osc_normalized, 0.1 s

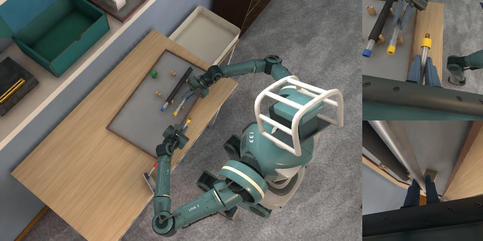R 499 -42 57, 30 68 -67, -86 -12 -50, 12. L 397 100 100, 11 -83 -55, -99 -4 -13, 10. Base. Camera 149 535 1420, 20 -32 -93, -78 -62 5

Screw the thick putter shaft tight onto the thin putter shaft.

[-0.028, -0.020, 0.076, -0.030, 0.010, -0.012, 1.00, 0.000, 0.000, 0.000, 0.000, 0.000, 0.000, 1.00, 0.000, 0.000, 0.000]
